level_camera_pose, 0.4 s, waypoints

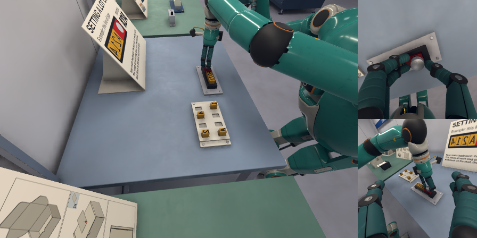R 221 265 779, -55 23 -80, -77 23 60, 126, tips 0 -75 146, 12 74 147, -12 74 147. L 125 429 677, 1 100 1, 32 -1 95, 28, tips 0 23 145, 12 -22 147, -12 -22 147. Base. Camera 495, 0 77 64, 100 0 0
R555566445445523420423523560126t500500500i500500500m500500500 L531607419501600501532499595028t500500500i500500500m500500500 B500500500

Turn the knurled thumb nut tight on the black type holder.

L531607419501600501448500586029t500501500
